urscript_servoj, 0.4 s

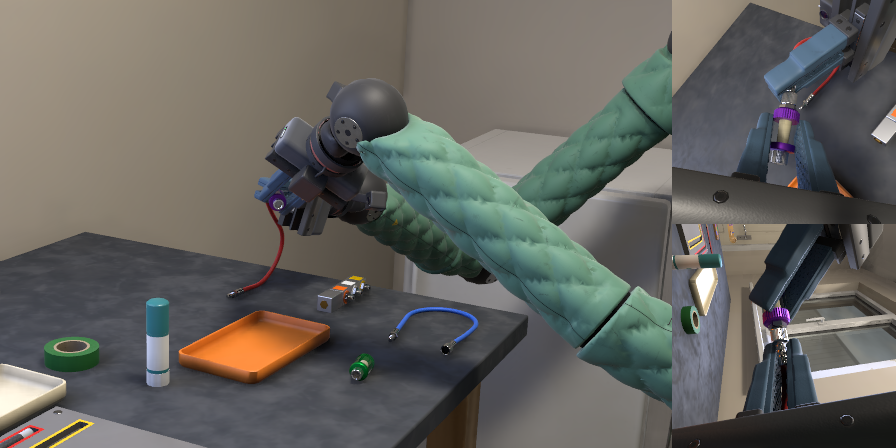R joints 37 21 -39 103 -166 17 -76, 898 40 1014, 76 62 20, -27 3 96, 7. L joints 50 28 -32 98 -106 75 -68, 893 88 1015, 34 -71 -61, -82 10 -57, 20. Torso joints 628. Camera 1172 1430 1352, -25 -93 -26, -97 25 4
servoj([0.6406, 0.3589, -0.6851, 1.7993, -2.8940, 0.2882, -1.3303]) # right
rq_move(240) # right
servoj([0.8751, 0.4955, -0.5603, 1.7025, -1.8572, 1.3124, -1.1821]) # left
rq_move(208) # left
set_torso([0.628])

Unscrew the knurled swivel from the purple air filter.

servoj([0.6447, 0.3679, -0.6962, 1.7997, -2.8709, 0.2813, -1.3317]) # right
rq_move(255) # right
servoj([0.8737, 0.4925, -0.5594, 1.7014, -1.8692, 1.3011, -1.1742]) # left
rq_move(255) # left
